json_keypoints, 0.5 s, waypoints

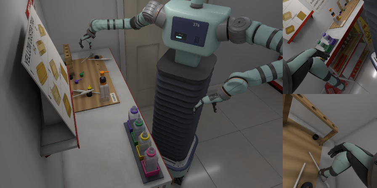R 23 -772 122, -4 -1 -100, 36 -93 0, 50, tips 13 8 105, 18 70 105, 3 71 106. L 336 209 183, 0 0 -100, -50 87 0, 81, tips 13 10 103, 18 -89 104, 3 -90 105. Base. Camera 1096 256 879, -68 -35 -65, -47 88 1
{"right": {"points": [28.2, -770.3, 241.9, 11.0, -739.0, 122.2, 35.9, -804.2, 121.8], "thumb": [12.7, 8.0, 104.7], "index": [17.6, 70.4, 105.4], "middle": [3.2, 70.5, 105.8]}, "left": {"points": [335.6, 209.1, 302.7, 310.8, 253.1, 182.8, 360.9, 165.9, 182.6], "thumb": [12.7, 10.3, 103.3], "index": [17.8, -89.0, 104.3], "middle": [3.5, -89.5, 105.2]}, "base": [0.0, 0.0, 0.000]}

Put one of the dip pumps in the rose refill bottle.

{"right": {"points": [-85.2, -810.0, 197.1, -88.7, -774.7, 77.2, -82.6, -844.7, 77.0], "thumb": [12.9, 8.2, 104.7], "index": [17.5, 70.6, 105.4], "middle": [3.3, 70.7, 105.8]}, "left": {"points": [335.3, 209.0, 302.8, 310.5, 252.9, 182.9, 360.6, 165.7, 182.8]}}
